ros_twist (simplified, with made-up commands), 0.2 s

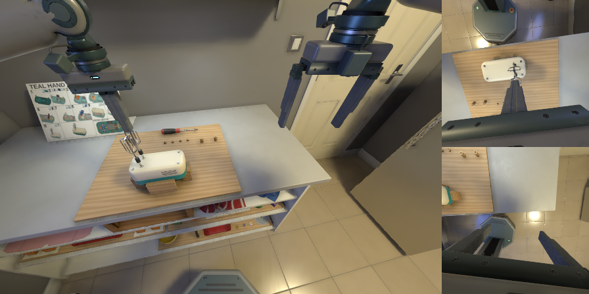R 450 -226 1193, 0 0 -100, 0 -100 0, 128. L 501 283 1140, 0 0 -100, -21 98 0, 0. Base. Camera 135 -1 1402, 73 0 -69, 0 -100 0

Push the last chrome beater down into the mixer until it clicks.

right_twist: {linear: {x: 0.005, y: 0.004, z: -0.001}, angular: {x: 0.00, y: 0.00, z: 0.00}}
right_gripper: {position: 0.128}
left_twist: {linear: {x: 0.002, y: 0.005, z: 0.056}, angular: {x: 0.00, y: 0.00, z: 0.00}}
left_gripper: {position: 0.000}
cmd_vel: {linear: {x: 0.000, y: 0.000}, angular: {z: 0.00}}
